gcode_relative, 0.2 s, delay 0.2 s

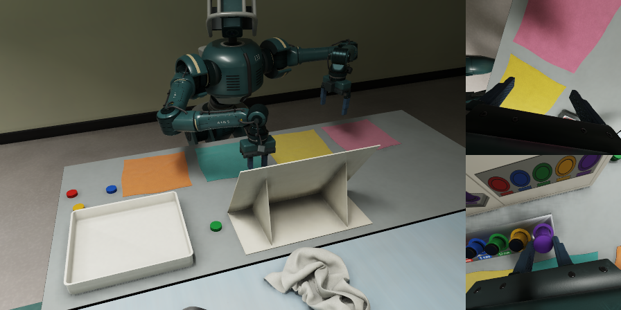R 510 -205 89, 0 0 -100, -25 -97 0, 36. L 398 250 170, -1 0 -100, 100 0 -1, 110. Base. Camera 1371 -813 807, -73 43 -53, 52 85 -2

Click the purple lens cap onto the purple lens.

T1 G91 G1 X0.0 Y0.0 Z0.0 A0.0 B0.0 C0.0 S0.4
